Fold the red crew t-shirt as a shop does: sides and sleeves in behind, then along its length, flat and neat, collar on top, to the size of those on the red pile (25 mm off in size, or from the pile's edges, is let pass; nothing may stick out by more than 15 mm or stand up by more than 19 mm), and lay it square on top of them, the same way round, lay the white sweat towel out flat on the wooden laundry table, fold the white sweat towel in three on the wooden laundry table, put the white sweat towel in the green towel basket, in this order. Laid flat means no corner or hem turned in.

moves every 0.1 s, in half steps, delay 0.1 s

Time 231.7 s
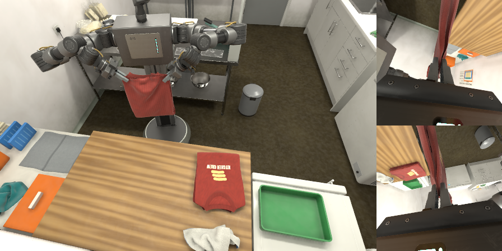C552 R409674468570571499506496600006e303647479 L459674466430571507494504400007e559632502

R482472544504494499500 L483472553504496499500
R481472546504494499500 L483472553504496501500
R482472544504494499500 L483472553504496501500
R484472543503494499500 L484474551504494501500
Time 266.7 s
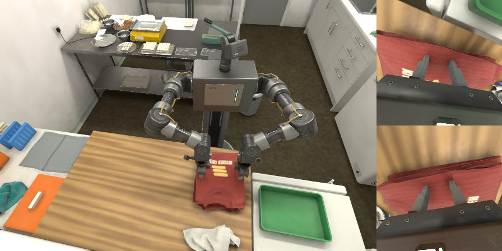C552 R509769369500600500506500600046e458671388 L564769366500600500494500400046e616668377

R501528498 L500528500
R501518503 L501520503
R499510502
R500508500
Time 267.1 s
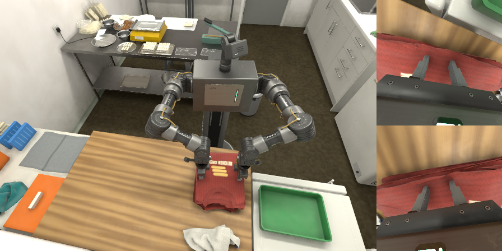C552 R509774369500600500506500600046e458675387 L564773366500600500494500400046e615672376

hold
R500504500 L501506498
R500484500 L500488500
R499466502 L502468501
R501454509 L502456507
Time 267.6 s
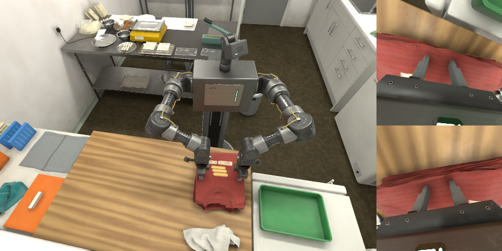C552 R509773369500600500506500600046e458675387 L564773366500600500494500400046e615672377

R501456520 L501456520
R504466542 L501466543
R505480562 L503480563e506478506
R505492574 L503490573e502482505
